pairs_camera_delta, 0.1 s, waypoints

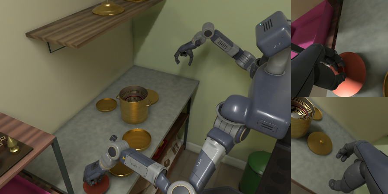R 229 -206 1451, 1 82 58, -92 -22 33, 54, tips 15 12 125, 24 81 125, 6 81 125, -10 40 66, -21 39 59. L -215 367 1064, 2 81 58, 100 -4 2, 9, tips 16 -37 123, 24 -62 125, 5 -61 124, -9 -41 59, -21 -40 53. Base. Camera 970, -1 -81 -58

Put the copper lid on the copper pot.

R: position x=-1 y=+0 z=+0 rotation rx=+0.4 ry=+0.6 rz=+0.5 grip=+1 thumb thumb_x=+1 thumb_y=-1 thumb_z=+0 index index_x=+0 index_y=+0 index_z=+0 middle middle_x=+0 middle_y=+1 middle_z=+0 ring ring_x=+0 ring_y=+0 ring_z=+0 little little_x=+0 little_y=+0 little_z=+0 | L: rotation rx=-0.3 ry=-0.5 rz=+0.1 grip=-9 thumb thumb_x=+2 thumb_y=-20 thumb_z=-8 index index_x=-3 index_y=+12 index_z=-4 middle middle_x=+1 middle_y=+10 middle_z=-4 ring ring_x=+0 ring_y=-1 ring_z=-2 little little_x=+0 little_y=-1 little_z=-2 | base forward=+0 left=+0 turn_left=+0.1
